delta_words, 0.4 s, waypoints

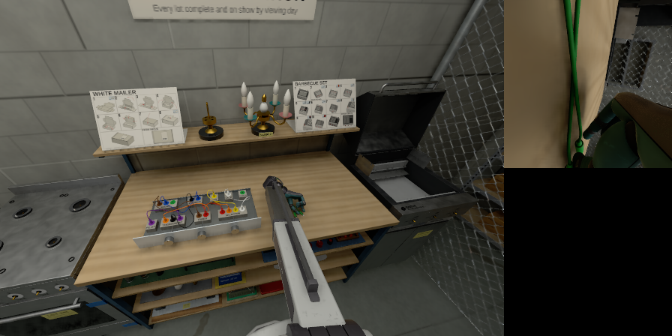R 274 810 650, 36 56 -75, 92 -5 40, 7, tips 15 29 122, 15 66 123, 6 36 87, -9 31 78, -18 32 70. Base. Camera 825, 0 61 79, 100 0 0

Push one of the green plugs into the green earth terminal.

R down 8 tipaway 0 close 1t500501500m500500500r500500499l500500500 B500500500
